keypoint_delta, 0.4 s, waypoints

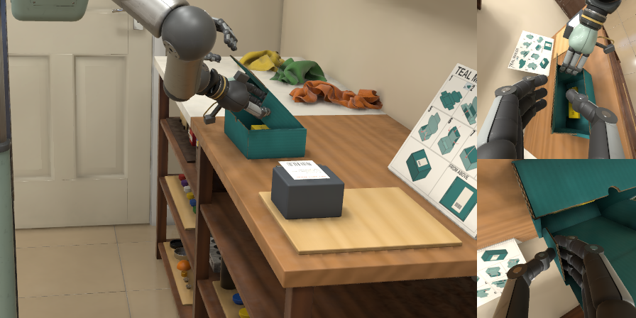R 85 483 1843, 72 43 54, -44 -31 84, 0, tips 0 -9 144, 23 5 145, 0 7 146, -23 9 147. L -23 364 1963, 68 42 -61, -63 76 -18, 30, tips 0 25 145, 23 -23 146, 0 -23 146, -23 -23 146. Base. Camera 1489, 2 32 95, 100 -5 0

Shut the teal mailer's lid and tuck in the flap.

R501501499499499501499499501t500511495i500493496m500495498r500491497 L506502492497504499503496501t500500500i500500500m500500500r500500500 B499500500
